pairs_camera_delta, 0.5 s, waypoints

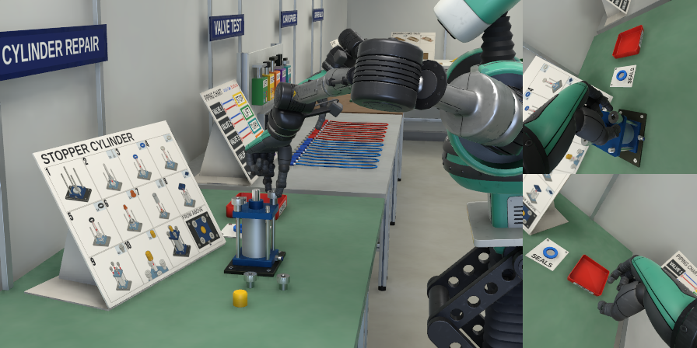R 112 -122 1886, 0 98 22, -98 -5 21, 23, tips 15 20 124, 15 73 125, 6 44 75, -10 40 66, -22 39 60. L 25 28 1564, -1 98 21, 47 19 -86, 15, tips 14 -25 124, 15 -69 126, 7 -42 72, -10 -39 64, -22 -39 58. Base. Camera 525, 0 -98 -22

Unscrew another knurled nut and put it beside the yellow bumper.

R: position x=+0 y=+0 z=+0 grip=-1 thumb thumb_x=+0 thumb_y=+0 thumb_z=+0 index index_x=+0 index_y=-1 index_z=+0 middle middle_x=+1 middle_y=+0 middle_z=+0 ring ring_x=+0 ring_y=+0 ring_z=+0 little little_x=+0 little_y=+0 little_z=+0 | L: position x=-1 y=+0 z=+0 rotation rx=-0.1 ry=+50.2 rz=+10.5 grip=-1 thumb thumb_x=+0 thumb_y=-1 thumb_z=+0 index index_x=+0 index_y=+0 index_z=+0 middle middle_x=+0 middle_y=-1 middle_z=+2 ring ring_x=+0 ring_y=-1 ring_z=+2 little little_x=+0 little_y=+0 little_z=+1 | base forward=+0 left=+0 turn_left=+0.0
